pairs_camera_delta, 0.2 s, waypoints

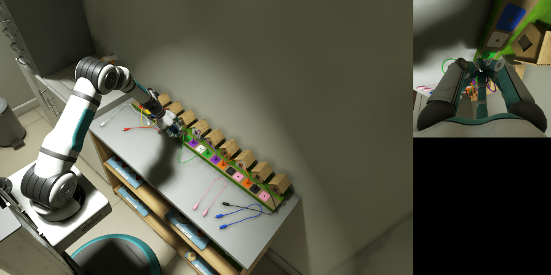R -153 -27 1457, 43 57 70, 88 -42 -21, 11, tips 0 -13 147, 13 -4 147, 8 11 147, -8 11 147, -13 -4 147. Base. Camera 1203, 6 -64 -77

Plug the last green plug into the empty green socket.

position x=+28 y=-8 z=+27 rotation rx=+4.3 ry=+2.7 rz=-1.3 grip=-11 thumb thumb_x=+0 thumb_y=+0 thumb_z=+0 index index_x=+0 index_y=+0 index_z=+0 middle middle_x=-4 middle_y=-1 middle_z=-2 ring ring_x=+5 ring_y=-1 ring_z=-2 little little_x=+0 little_y=+0 little_z=+0 | base forward=+0 left=+0 turn_left=+0.0
